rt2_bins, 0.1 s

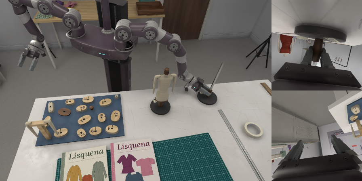R 356 -437 186, 82 -1 -57, 0 100 -1, 94. L -39 791 59, 13 93 -33, -99 13 0, 29. Base. Camera 938 629 975, -63 -26 -73, -39 92 1

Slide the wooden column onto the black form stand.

0 131 135 125 127 130 137 54 128 128 128 128 127 128 139 128 128 128
